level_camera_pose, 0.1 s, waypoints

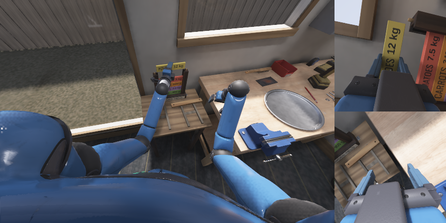R 318 538 438, 8 90 42, 97 2 -22, 94. L 23 455 676, 24 0 97, 0 100 0, 44. Camera 763, 0 83 56, 100 0 0
R579634360508590542597502478094 L506614419524500597500600500044

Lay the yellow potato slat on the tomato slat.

L506619419524500597500600500034
